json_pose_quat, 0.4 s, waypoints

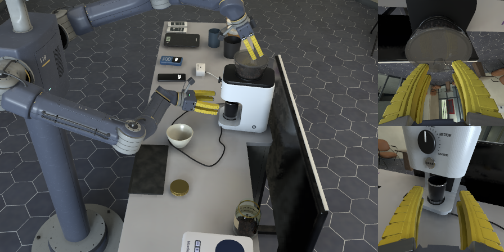R 718 198 116, 93 30 -21, 31 -95 0, 77. L 861 240 359, 48 13 -87, -27 96 0, 51. Camera 803 -1148 1090, -11 76 -64, 99 16 2
{"right": {"position": [0.718, 0.198, 0.116], "rotation": [0.099, -0.767, -0.119, -0.622], "gripper": 0.077}, "left": {"position": [0.861, 0.240, 0.359], "rotation": [0.257, -0.131, 0.957, 0.034], "gripper": 0.051}}

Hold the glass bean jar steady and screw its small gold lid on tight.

{"right": {"position": [0.723, 0.092, 0.122], "rotation": [0.096, -0.767, -0.119, -0.623], "gripper": 0.086}, "left": {"position": [0.842, 0.226, 0.376], "rotation": [0.258, -0.131, 0.957, 0.034], "gripper": 0.050}}
